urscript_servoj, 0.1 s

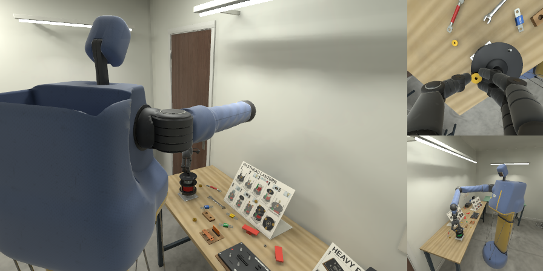R joints 88 25 -106 93 -73 -4 -24, 785 -80 1030, 2 0 -100, -100 -3 -2, 13, tips 0 -19 176, 15 16 177, -15 17 177. Torso joints 939. Base. Camera -627 -501 1780, 92 21 -32, 23 -97 3
servoj([1.5426, 0.4414, -1.8572, 1.6238, -1.2694, -0.0621, -0.4191])
rq_move(233)
set_thumb([0.000, -0.019, 0.176])
set_index([0.015, 0.016, 0.177])
set_middle([-0.015, 0.017, 0.177])
set_torso([0.939])
set_base([0.000, 0.000, 0.0000])

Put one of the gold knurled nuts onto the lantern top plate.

servoj([1.5096, 0.4471, -1.8089, 1.6169, -1.3107, -0.0875, 0.0214])
rq_move(255)
set_thumb([0.000, -0.012, 0.174])
set_index([0.015, 0.012, 0.176])
set_middle([-0.015, 0.013, 0.176])
set_base([0.000, 0.000, -0.0001])
